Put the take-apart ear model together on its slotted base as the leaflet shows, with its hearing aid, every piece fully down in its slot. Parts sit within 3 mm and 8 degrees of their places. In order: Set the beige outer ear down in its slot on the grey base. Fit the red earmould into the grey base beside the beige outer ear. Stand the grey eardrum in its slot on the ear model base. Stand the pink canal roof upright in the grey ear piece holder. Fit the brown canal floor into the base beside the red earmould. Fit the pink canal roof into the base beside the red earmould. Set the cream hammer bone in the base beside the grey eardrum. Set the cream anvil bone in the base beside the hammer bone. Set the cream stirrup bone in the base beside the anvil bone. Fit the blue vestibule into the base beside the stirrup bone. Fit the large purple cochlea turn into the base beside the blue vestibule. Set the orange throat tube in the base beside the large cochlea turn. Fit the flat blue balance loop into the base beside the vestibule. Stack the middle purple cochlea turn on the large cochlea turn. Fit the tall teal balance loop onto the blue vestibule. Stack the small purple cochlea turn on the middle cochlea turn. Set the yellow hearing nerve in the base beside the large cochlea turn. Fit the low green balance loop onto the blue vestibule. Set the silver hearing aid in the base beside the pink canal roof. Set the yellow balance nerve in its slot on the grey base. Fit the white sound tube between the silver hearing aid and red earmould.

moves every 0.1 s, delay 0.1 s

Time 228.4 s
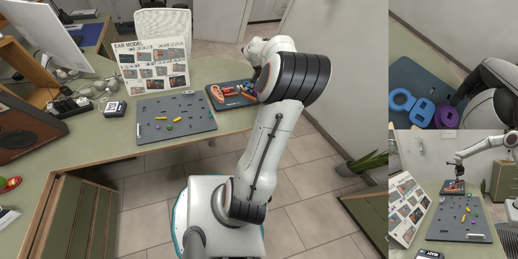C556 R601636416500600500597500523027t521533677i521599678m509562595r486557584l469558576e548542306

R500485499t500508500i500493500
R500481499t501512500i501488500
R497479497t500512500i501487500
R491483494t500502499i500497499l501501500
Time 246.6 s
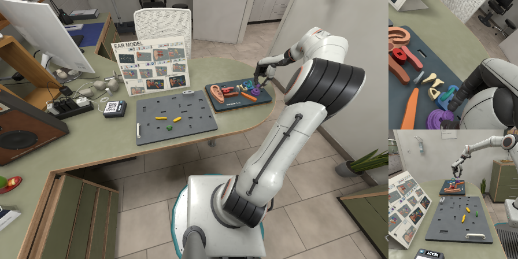C556 R600627416501600496453504588008t521546677i522586678m509564589r486561579l469559572e566546305

R499505499
R499501499
hold
hold
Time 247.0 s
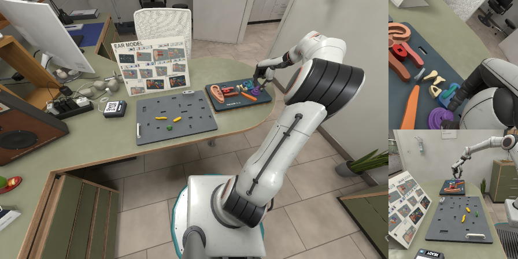C556 R600629417502600496454504588008t521546677i522586678m509564589r486561579l469559572e566546305

hold
hold
R498498499
hold
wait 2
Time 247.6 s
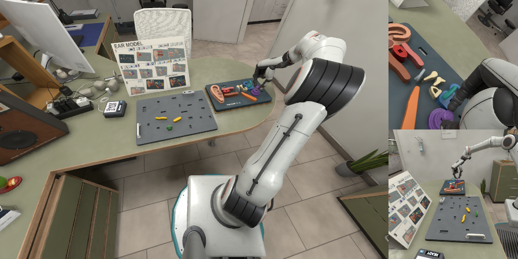C556 R600629417502600496454504588008t521546677i522586678m509564589r486561579l469559572e565546305

R500500500
R500502500500499501500
R501503500
R501504499501500501500
R500504499
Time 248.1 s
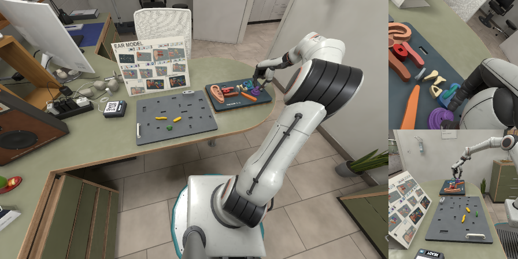C556 R600631417500600497453503588008t521546677i522586678m509564589r486561579l469559572e566547305

R500504499500500500500
R500504499
R499504499
R499504499
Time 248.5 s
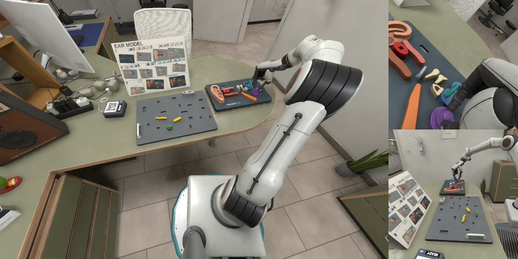C556 R600633417500600496453503588008t521546677i522586678m509564589r486561579l469559572e566547306

hold
hold
R500501499t500508498i501492498
R500500499t500503499i500497499
Rt500499500i500501500
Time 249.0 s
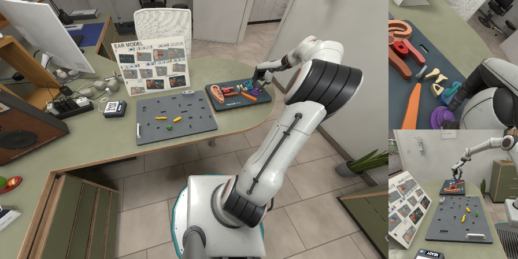C556 R600633417501600497453503588009t521545677i522586678m509564589r486561579l469559572e566547306

Rt500499500
Rt500499500i500502500
Rt500498500i499503500
Rt500496500i499504500
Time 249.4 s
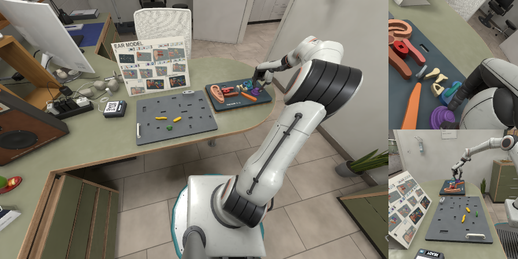C556 R600633417501600496453504588013t521542677i522589678m509564589r486561579l469559572e566547306

R499498499
R499495499t501499500i500502500m500498506r500498505l501498504
R499491499t500501500m500499506l500498504
R500485499t500496500i500506500m500499511r500497510l501497508
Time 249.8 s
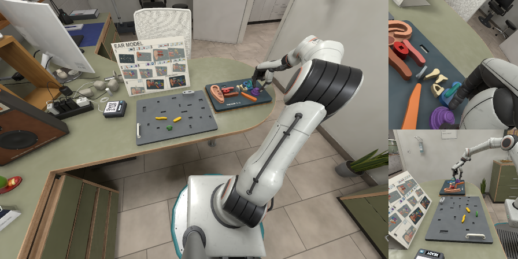C556 R600631417500600496453503588015t521540677i522592678m509562594r486559584l469557576e566547306

R500480499l500499505
R496480498m499501506r500500505l500500504
R491483495m499500503r500500503l500500502
R480489491500500501500m500500503r500500503l501500502
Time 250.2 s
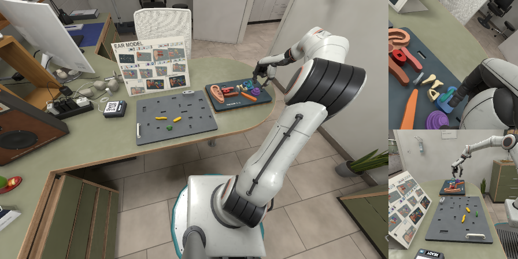C556 R598623416500600497453503588023t521536677i522598679m509562602r486558591l469556581e565545304

R469494486m500500503l501500502
R460498482499499501500m500500503r500499502l501500502
R454499479499499502500
R452500478499499502500r500500501l500499501
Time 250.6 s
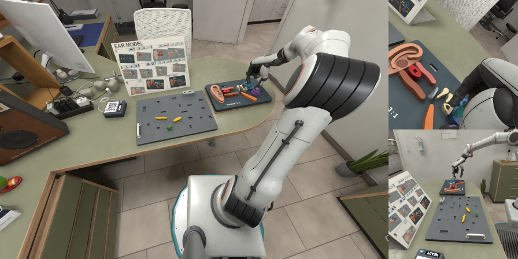C556 R582623409499600496452503588023t521536677i522598679m509562605r486557594l470556584e556538295

R451499477499499503500l500499501
R452499478
R451499478499499503500
R451499478
